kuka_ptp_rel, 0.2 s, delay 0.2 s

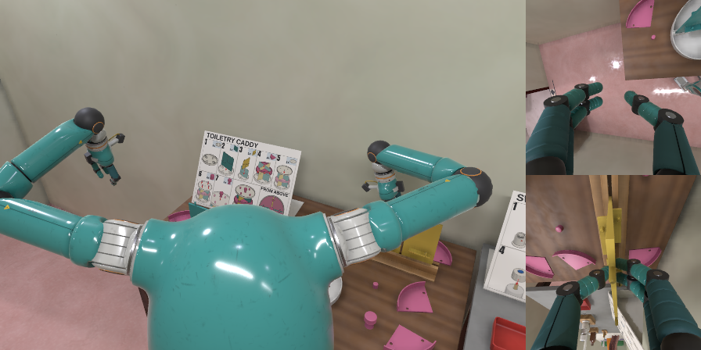R joints 61 89 -57 106 84 -98 64, 374 -476 933, -17 -29 -94, 85 -52 0, 0, tips 0 -8 145, 12 8 146, -12 8 146. L joints 52 93 -18 116 -92 97 -94, 429 407 1099, 33 12 -94, -62 -72 -31, 30, tips 0 24 146, 12 -23 147, -12 -23 147. Torso joints 478. Base. Camera -600 -54 1753, 84 -1 -55, -3 -100 -3

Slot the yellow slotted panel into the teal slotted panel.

R: PTP_REL {A1 3.65, A2 0.20, A3 2.35, A4 1.55, A5 2.91, A6 -4.68, A7 -1.07}
L: PTP_REL {A1 0.11, A2 -0.13, A3 -0.09, A4 -0.08, A5 -0.08, A6 0.08, A7 -0.02}
L: GRIP(29.6)
